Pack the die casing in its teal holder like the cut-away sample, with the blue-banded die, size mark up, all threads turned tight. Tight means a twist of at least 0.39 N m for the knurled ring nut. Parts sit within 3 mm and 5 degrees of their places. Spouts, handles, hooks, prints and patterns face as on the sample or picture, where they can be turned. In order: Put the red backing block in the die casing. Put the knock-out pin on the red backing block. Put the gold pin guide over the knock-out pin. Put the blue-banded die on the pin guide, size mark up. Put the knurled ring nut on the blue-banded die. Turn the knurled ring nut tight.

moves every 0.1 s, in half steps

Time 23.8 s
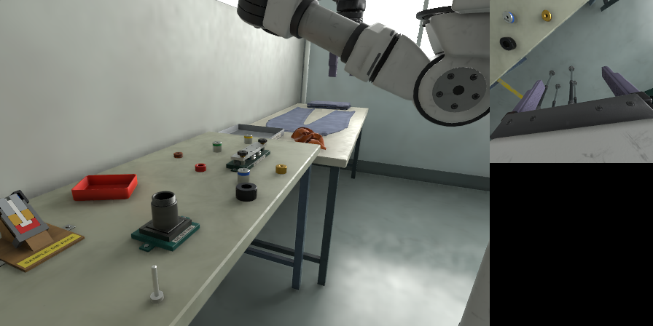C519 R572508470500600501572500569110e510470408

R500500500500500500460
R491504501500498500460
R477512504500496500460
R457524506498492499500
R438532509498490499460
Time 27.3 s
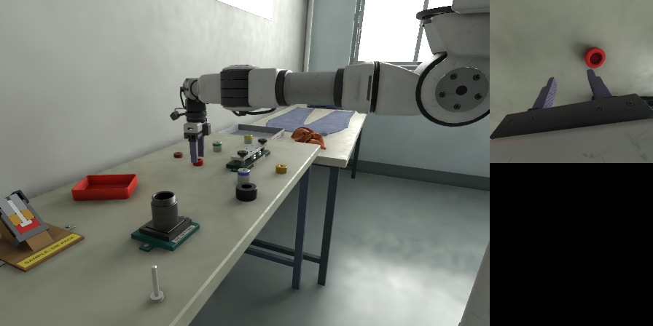C519 R462578489500600500519500598058e500512407

hold
hold
hold
B502499500
B510493500
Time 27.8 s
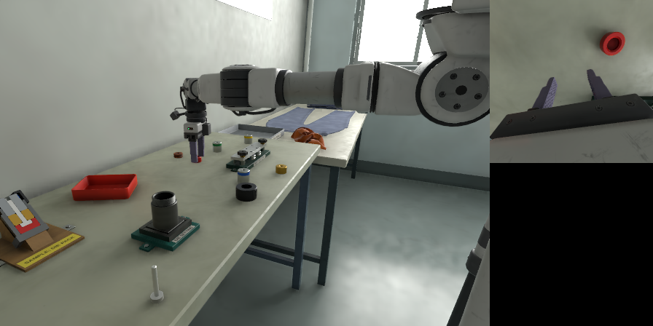C519 R462578489500600500519500598058e500512407

B523485500
B533479500
B534479500
B524485500
hold
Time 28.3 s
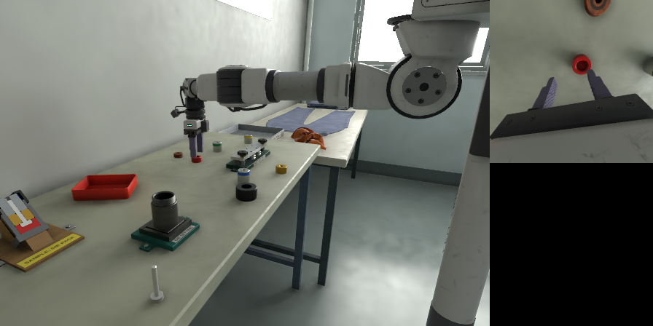C519 R458579505500600499519501598058e497512422

hold
hold
hold
hold
hold
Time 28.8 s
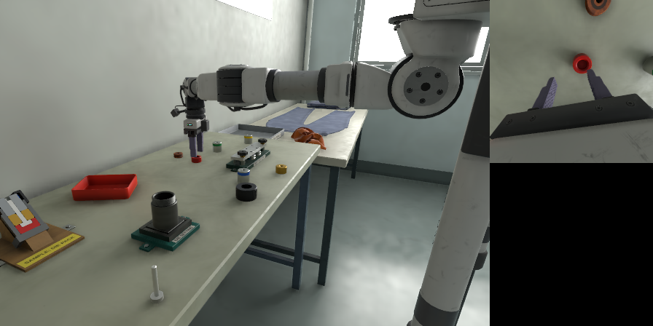C519 R459578504500600500519500598058e497512422

hold
R496500511
R493504523
R490510535
R490520537
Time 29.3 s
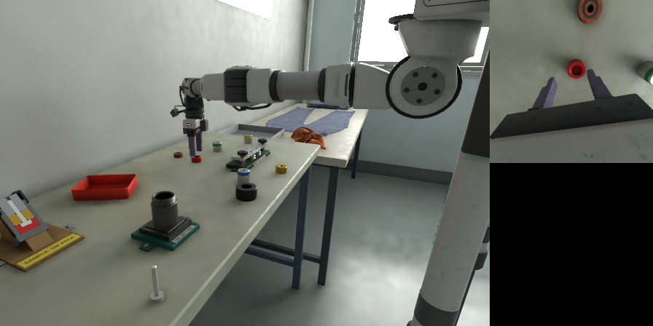C519 R457580509500600500519500598058e500513429

R494528526
R497532512
R497524501
R500514500502500501460
R500508500500500500460
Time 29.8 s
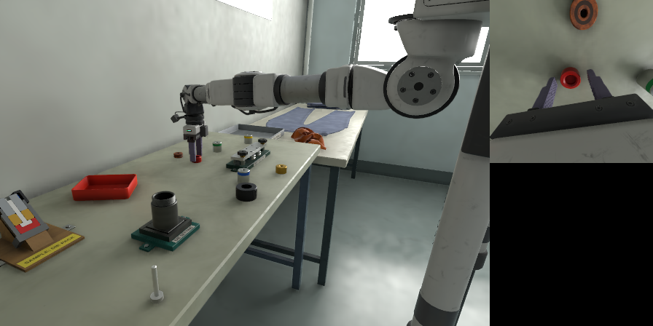C519 R457585511500600500519500598058e505516436

R498506499500500500460
hold
R498500499500500500460
R500500500500500500463
hold
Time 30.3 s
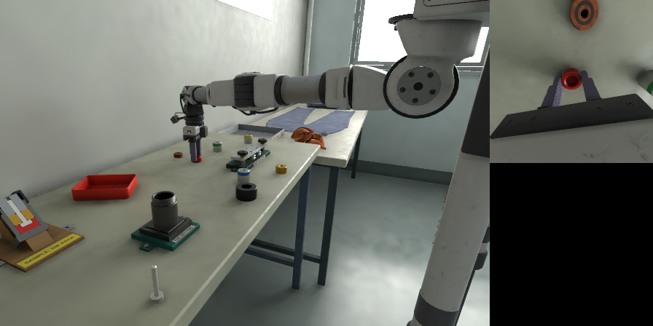C519 R456586511500600500519500598036e506517436

hold
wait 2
R500482500
R500464500
R500436500
R501418498
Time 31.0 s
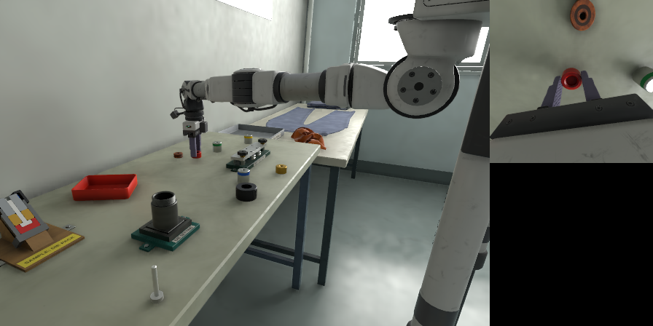C519 R456582511500600500519500598036e505513435

R501400492
R500394478
R501406449
R502428421
R503460398
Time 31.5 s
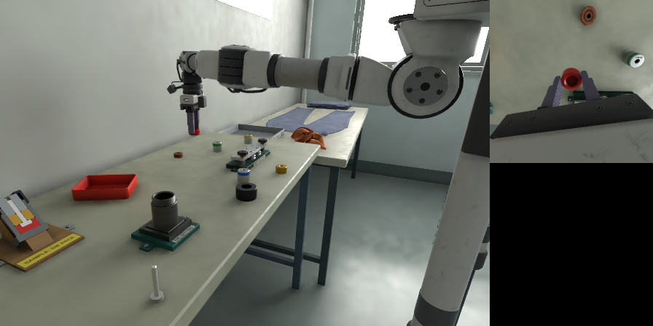C519 R457557502499600500519500598036e496501420

R504482387
R505498381
R503500380
R502502382
R502502382
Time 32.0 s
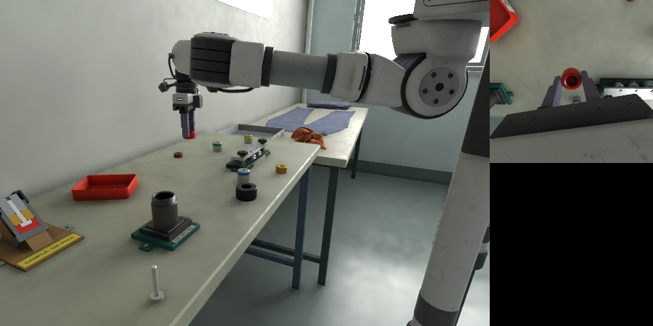C519 R457554474499600500519500598036e488499388

R504502383
R504500383
R504500383
R502500382
R502500382
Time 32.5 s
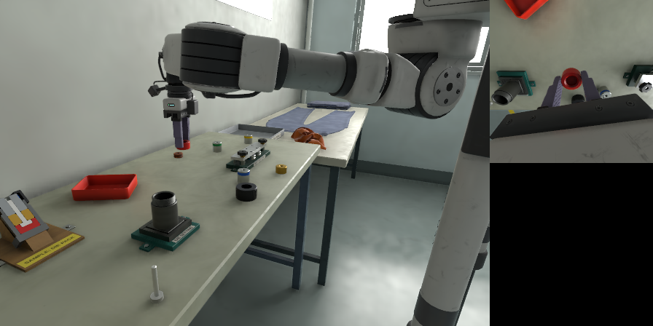C519 R458554444500600500519500598036e490498359

R501500384
R503500385
R503500385
R504498383
R503498385e555508412
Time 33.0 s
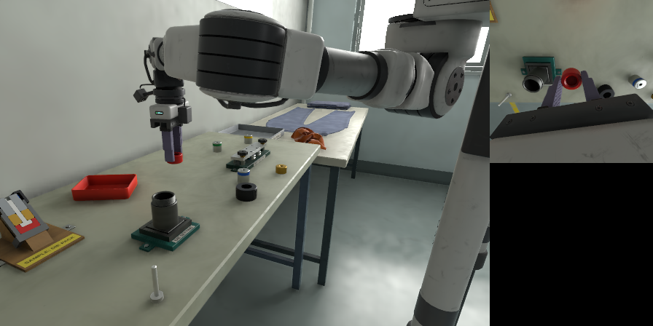C519 R459554415500600500519500598036e501498334

R503500391
R503502402
R501504418
R501508438
R500514461
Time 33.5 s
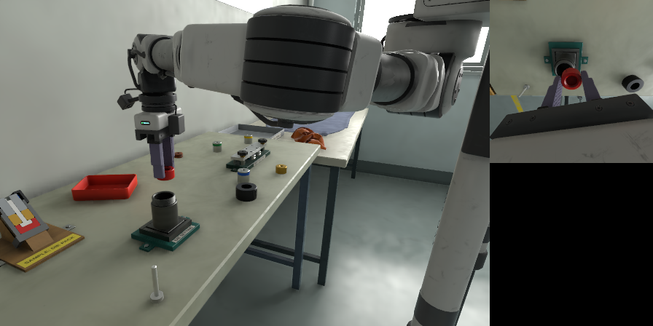C519 R459555392500600500519500598036e513500319

R500514478
R499510491
hold
hold
hold
R500502500
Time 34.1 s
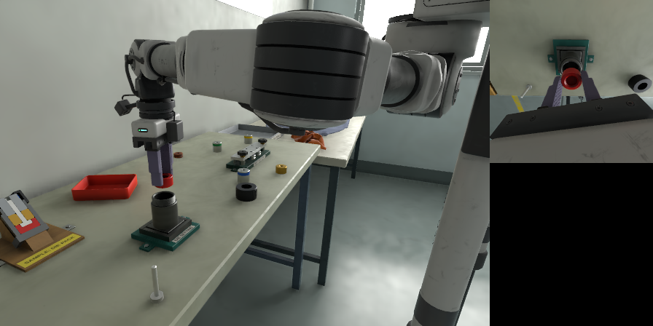C519 R459557389500600500519500598036e515501317

R500506500
R498510499
R497512501
R496512500
R496512499
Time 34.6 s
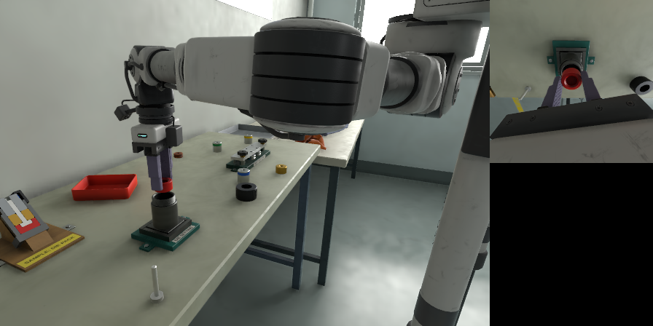C519 R459560389500600500519500598036e514502317

R496510499
R498512499
R500512500
R500512500
R500510500
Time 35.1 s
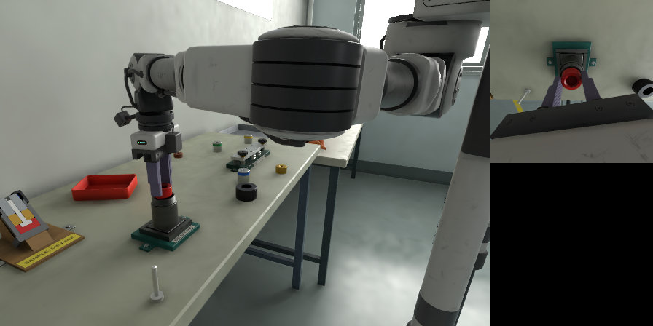C519 R458563389500600500519500598036e514504317

R500510500
R500512500
R500512500500500500511
hold
hold
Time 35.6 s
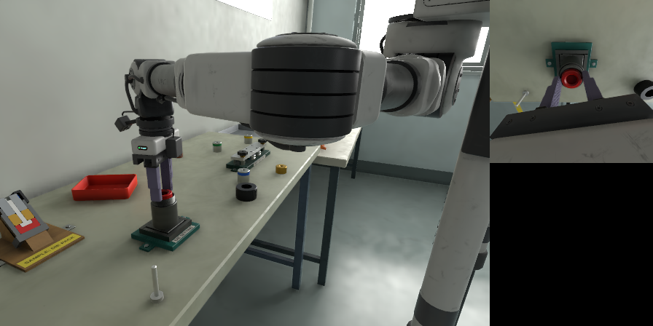C519 R458565389500600500519500598047e514505317

hold
hold
hold
Re501514498
Re500540500
Re498568506
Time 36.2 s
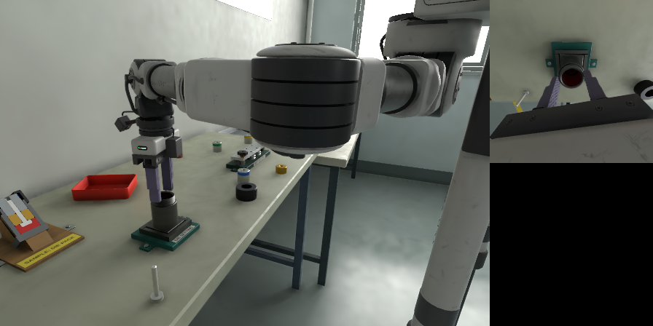C519 R458565389500600500519500598047e514508317

Re499580508
Re498578514
R500502500e500578517
Re500576522
Re500574526
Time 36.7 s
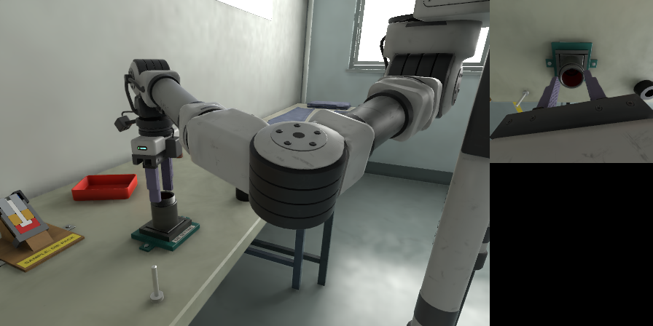C519 R458565389500600500519500598047e514528321

R500500500500500500483e501572530
R500488500
R501472498
R503460477
R509462452
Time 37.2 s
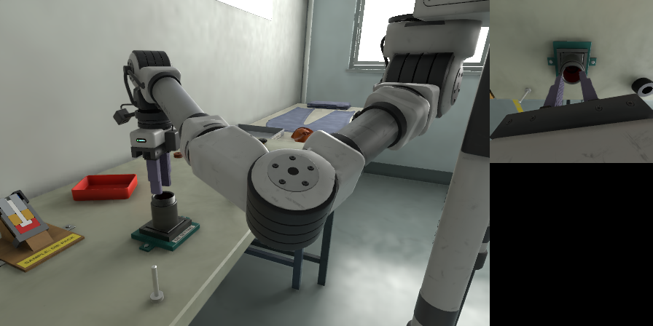C519 R458562389500600500519500598031e514535324

R514476422
R518494402
R521508390
R521514388
R520514392
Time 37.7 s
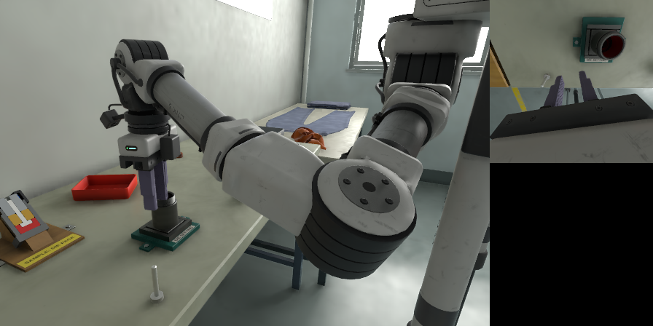C519 R462559367500600500519500598030e528534311

R520516398e566512464
R516520412e559514472
R514526428e549514481
R508526454e534518490
R504524474e519524501
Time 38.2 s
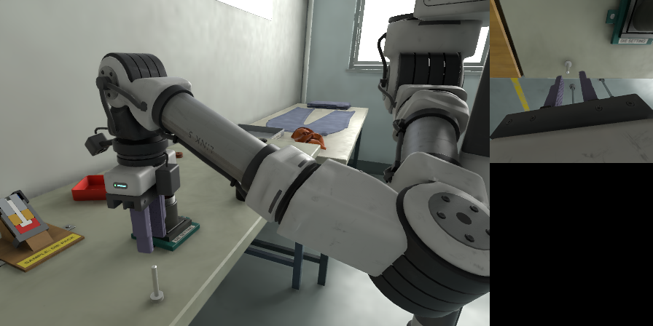C519 R467564343500600500519500598030e542538304

R502518490e507522505
hold
hold
hold
hold
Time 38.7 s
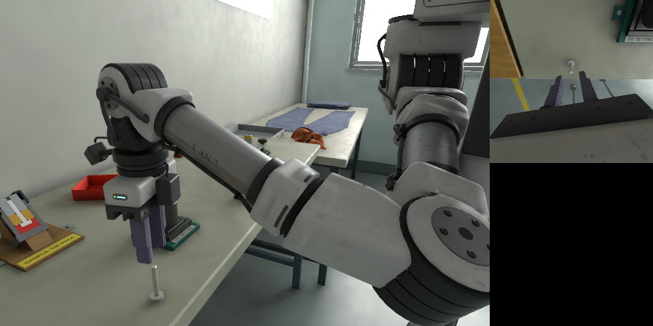C519 R467567342500600500519500598030e543540305

R498512499e502514505
R499524497e504526510
R498534499e509530510
R498534499e507532514
R500528500e506528511
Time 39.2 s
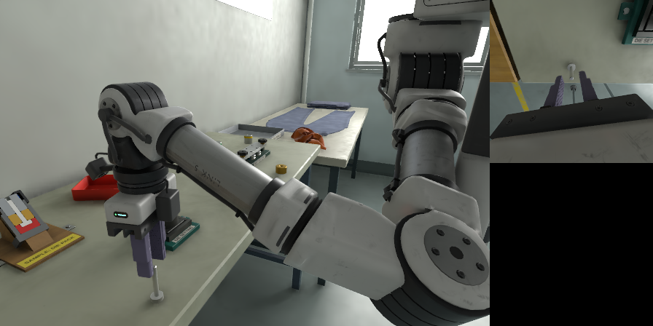C519 R467572342500600500519500598030e544546307

R500518500500500500470e503518508
hold
R500504500
hold
hold
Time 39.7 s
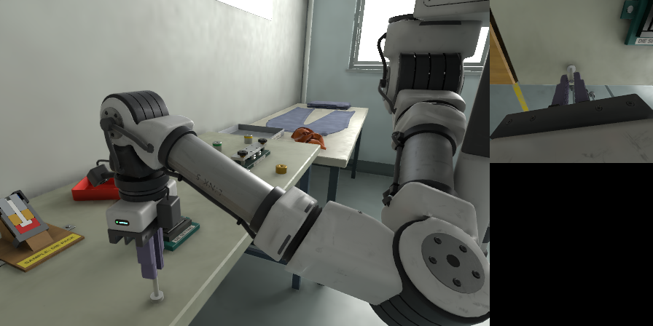C519 R467575342500600500519500598007e545548308

hold
hold
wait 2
R500484500
R500466500e495468485
R500442500e490444477
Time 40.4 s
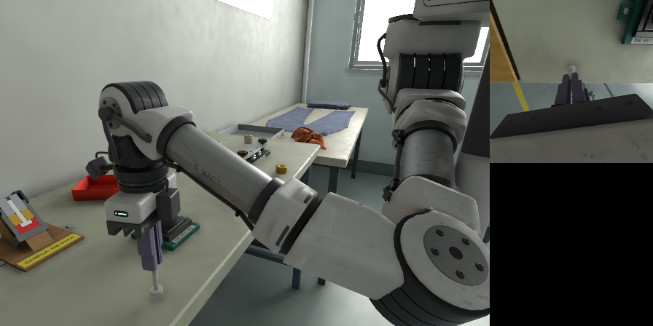C519 R467571342500600500519500598005e544546307

R500424500e488424471
R497408512e482398471
R496404526e476374475
R492416553e472368484
R487436575e463370500
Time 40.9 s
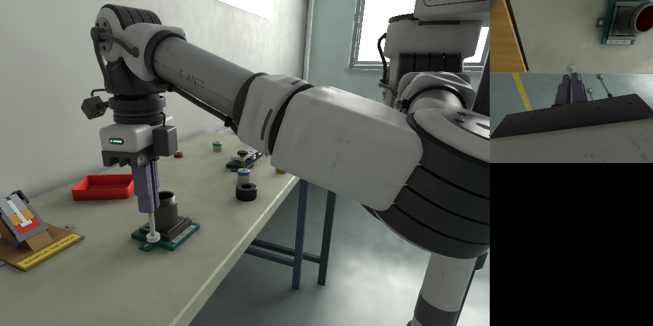C519 R466551347500600500519500598005e539520301

R483462595
R482482603
R481494607
R479494606e439434544
R481496600e443438546
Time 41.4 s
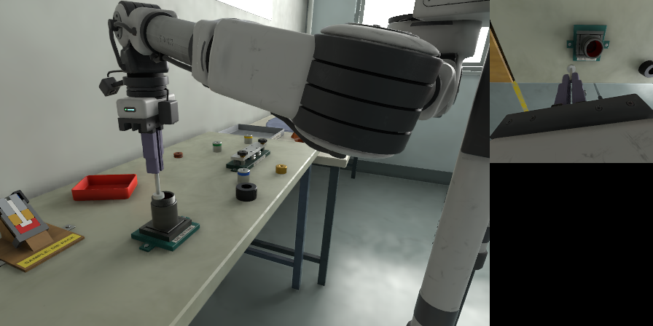C519 R461546372500600500519500598005e524504309

R486498589
R489512571
R490520552
R494522530
R497520512
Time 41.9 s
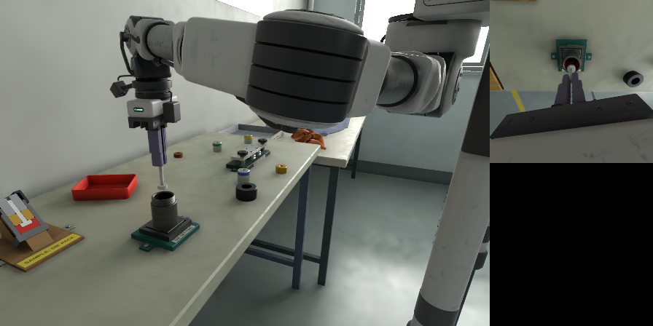C519 R459549389500600500519500598005e514501318

R499512502
hold
hold
hold
R500510500
R500520500
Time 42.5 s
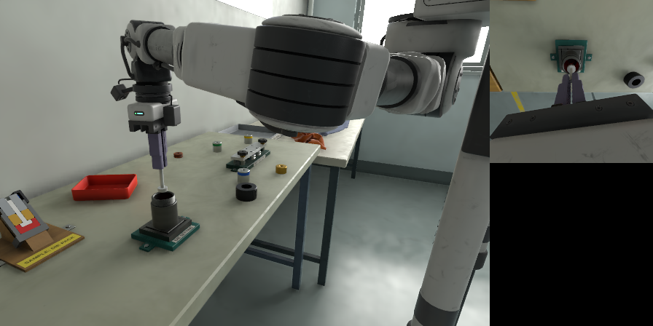C519 R458550389500600500519500598005e514502318

R500532500
R501536498
R501538498
R500534500
R500532500
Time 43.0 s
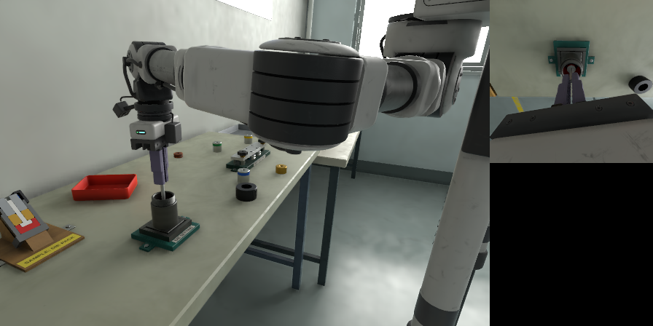C519 R459558389500600500519500598005e514506317

R500528500
R500522500
R500518500
R500512500
R500508500500500500510
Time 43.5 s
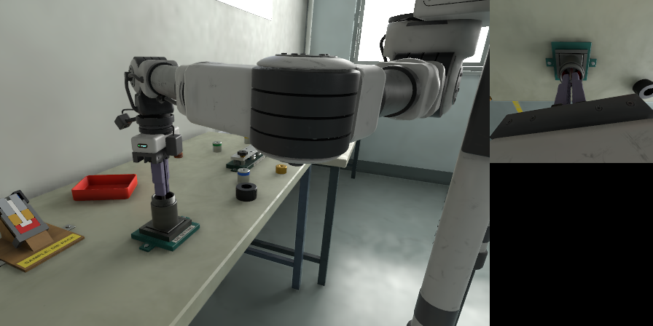C519 R459564389500600500519500598005e514509317

R500504500
hold
hold
hold
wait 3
R500484500500500500540
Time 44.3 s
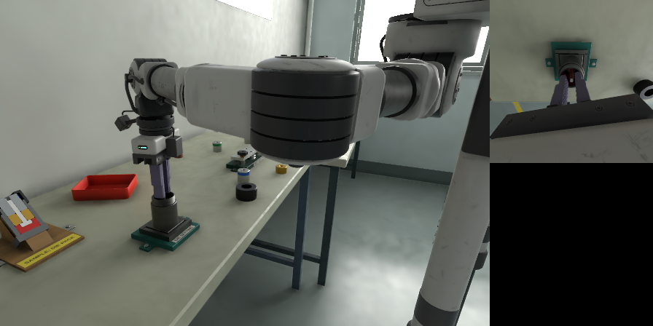C519 R459565389500600500519500598015e514509317

R505468504500500500540
R517458522500500500540
R534460544500500500540
R552476568498500499540
R563494584498500499529
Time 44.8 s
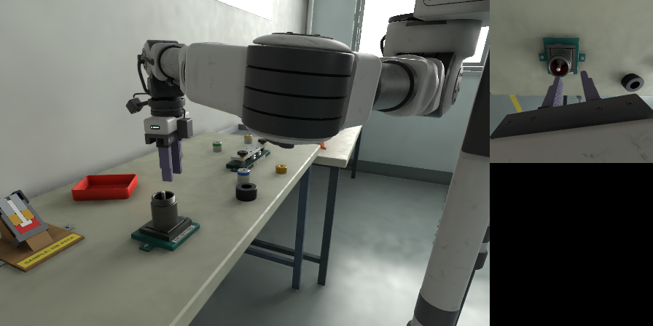C519 R463557395500600500519500598035e512504320

R569506590
R569508590e464510541
R570508589e463508550
R570508589e460504557
R570508589
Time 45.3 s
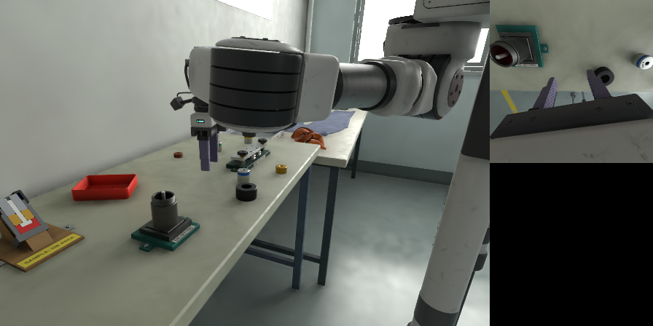C519 R482559419500600499519501598057e502505332

R567504590
R569510590
R569508590
R569508590
R570508589
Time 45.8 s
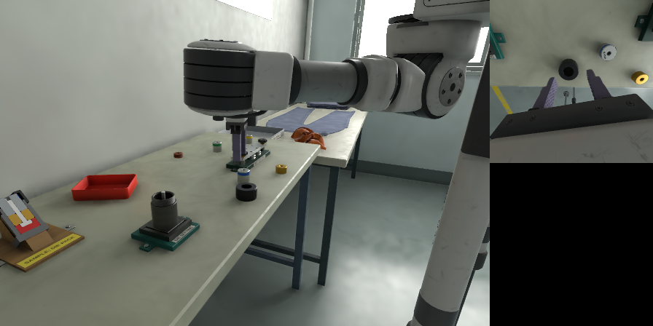C519 R500560442500600500519500598057e492504352

R567506590e472508601
R567506590
R569508590
R569508590
R569508590
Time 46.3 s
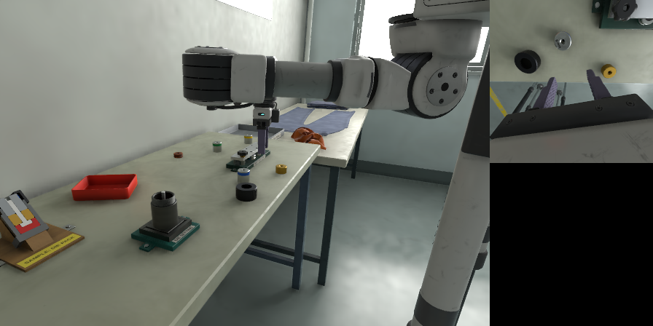C519 R517562465500600500519500598057e487505380

R568510588
R562524581
R555536572
R538548550
R524552531
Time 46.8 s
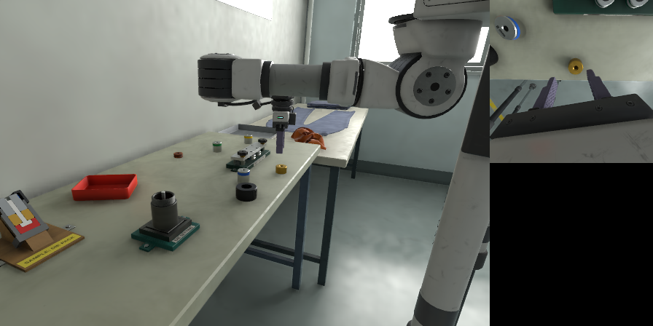C519 R532569484500600499519501598057e490507404

R509546515
R505534504
R500518500
hold
hold
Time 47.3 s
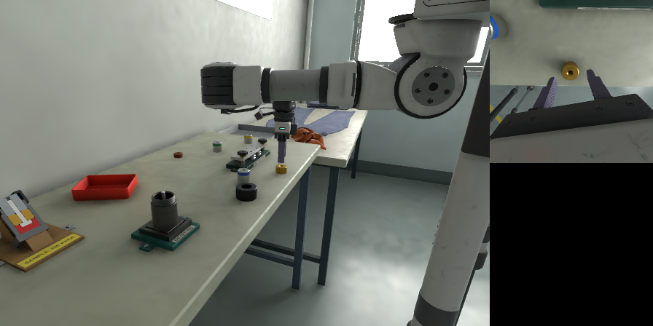C519 R533576486500600500519500598057e490511406

hold
R499510497
R500522496e499518493
R500532496
R499534497
R498528499
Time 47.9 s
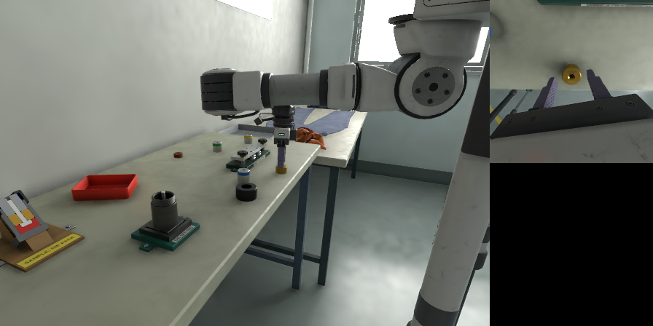C519 R533582485500600500519500598057e490515405

R500518500500500500460
R500508500500500500460
R500504500500500500460
hold
hold
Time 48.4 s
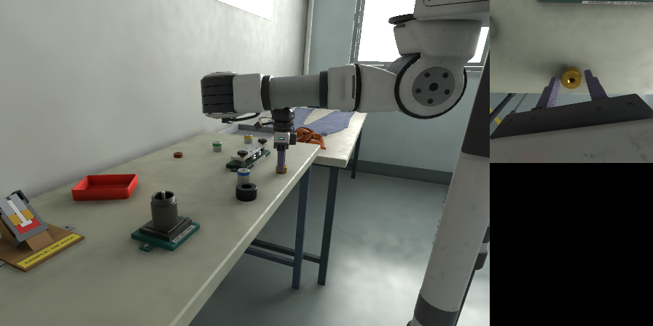C519 R533585485501600500519500598043e490516405

R500500500499500502460
R500500500499500502490
R500500500500500500490
R500500500500500500490
hold
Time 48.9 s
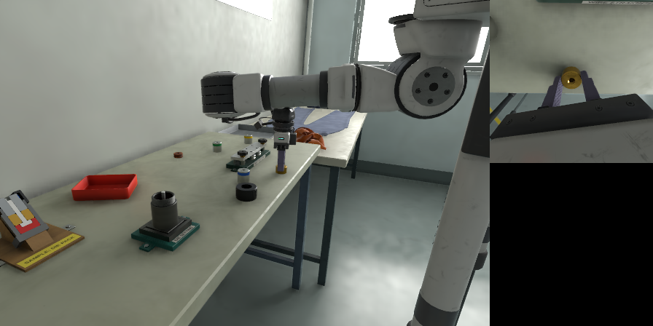C519 R533585485500600500519500598036e491516405

hold
hold
hold
R500484500
R500464500
R500438500
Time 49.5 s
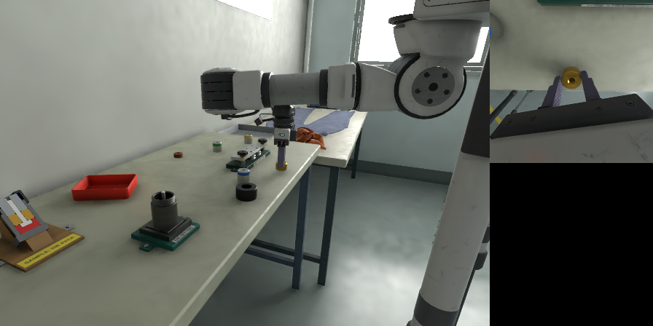C519 R533580485500600500519500598036e490514405

R499418497
R493402491
R484396481
R466410456e488466444
R449434434e486476417
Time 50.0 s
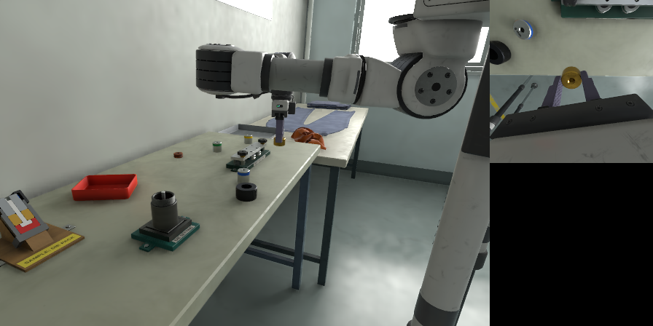C519 R528557479500600500519500598036e489503400

R436464418e487490398
R432484412
R431496410
R431496410
R429496409500500500500
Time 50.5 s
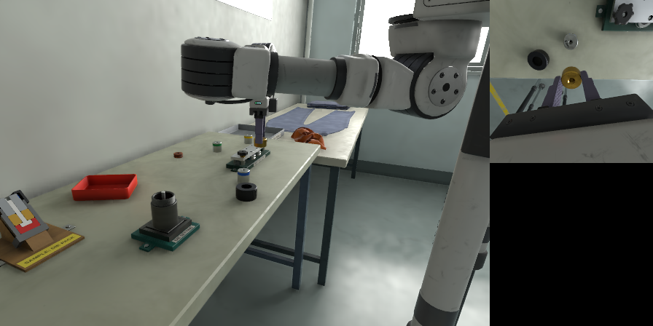C519 R511554457500600500519500598036e488502372

R430496407
R430496407
R431496410
R431496410
R429496409
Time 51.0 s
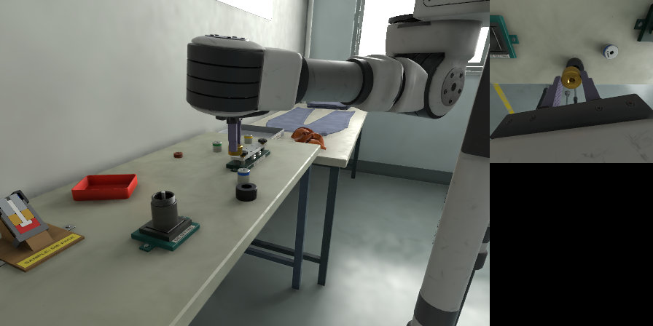C519 R493553434500600500519500598036e495503345

R429496409
R429496409
R429496409500500500500e542514433
R429496409
R429496409
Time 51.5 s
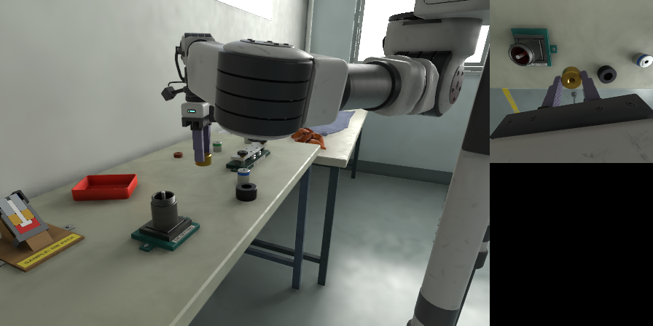C519 R477552413500600500519500598036e505506327

R431498410
R435498416
R440502424
R453512440
R466520456
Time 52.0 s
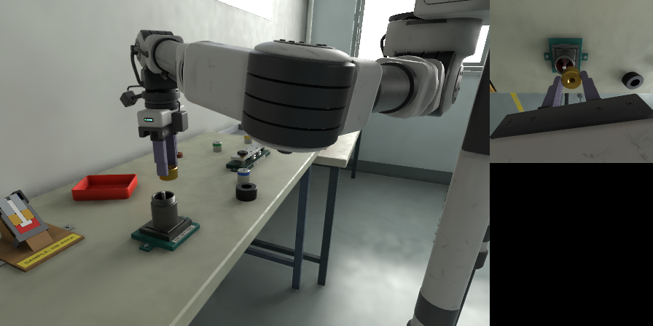C519 R461554391500600500519500598036e513506319

R480522475
R492520488
R499512497
R500504500
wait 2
R500500500
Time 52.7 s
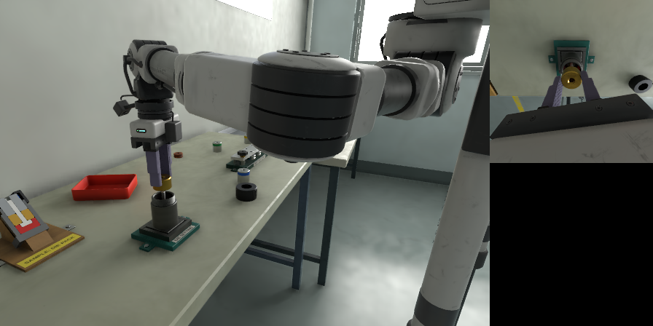C519 R459557389500600500519500598036e514508318

R499506502
R499510502
R500512500
R500510500
R500510500
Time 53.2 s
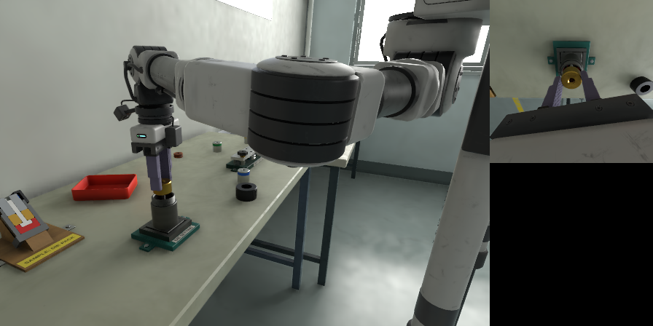C519 R459560389500600500519500598036e514509318

R500512500
R500512500
R500512500
R500510500
R500510500
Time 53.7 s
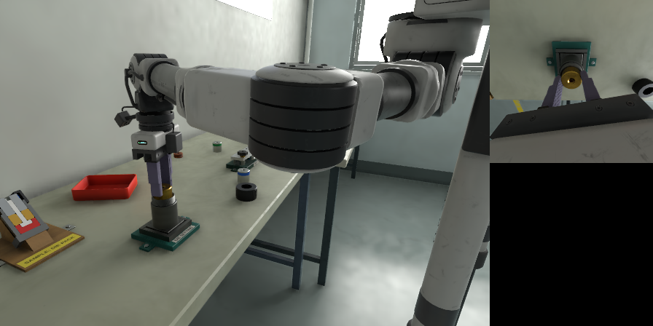C519 R459563389500600500519500598036e514511318

R500512500
R500512500500500500512
hold
hold
hold
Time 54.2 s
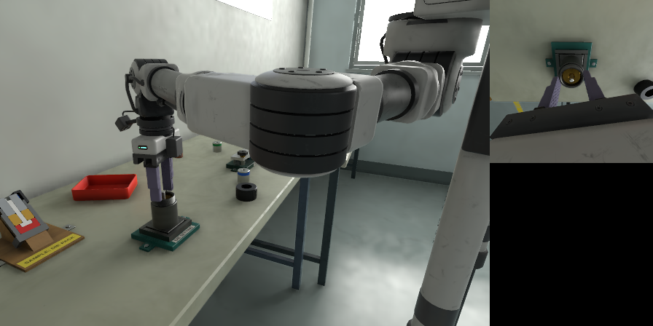C519 R459565389500600500519500598048e514512318

hold
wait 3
R500484500500500500510
R504466506
R515458528
R530464555
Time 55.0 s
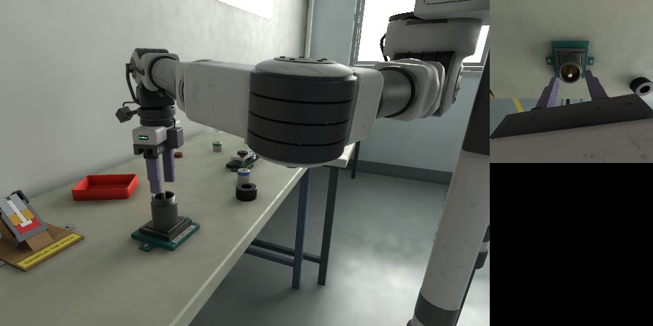C519 R460560391500600500519500598057e513509318

R545482581e467496534
R555498598
R561510606
R561510606
R561512606
